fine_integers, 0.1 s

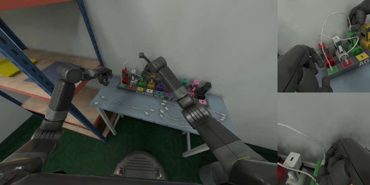R 666 2 148, 19 48 -86, 96 -29 5, 1, tips 19 36 106, 18 58 107, 6 46 63, -11 43 55, -22 42 51. L 515 208 188, 16 -34 -93, -95 21 -25, 12, tips 18 -28 106, 18 -66 108, 7 -43 75, -10 -40 66, -21 -39 60. Base. Camera 90 6 580, 65 4 -76, 5 -100 0
66563,213,14844,-22269,-16758,-6577,111,1894,3565,10562,1840,5795,10733,640,4559,6265,-1057,4331,5538,-2189,4172,5066,51484,20799,18803,18315,-23857,5784,1221,1766,-2751,10627,1763,-6628,10805,650,-4315,7457,-953,-4031,6560,-2121,-3901,5953,0,0,0

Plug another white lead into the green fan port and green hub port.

66516,159,14189,-22341,-16730,-6387,0,1895,4665,10012,2040,4694,10134,644,4561,6192,-996,4348,5513,-2137,4174,5070,51543,20807,18781,18313,-23849,5770,1185,1768,-2732,10629,1764,-6634,10801,648,-4314,7465,-954,-4032,6572,-2121,-3902,5972,-7,2,3
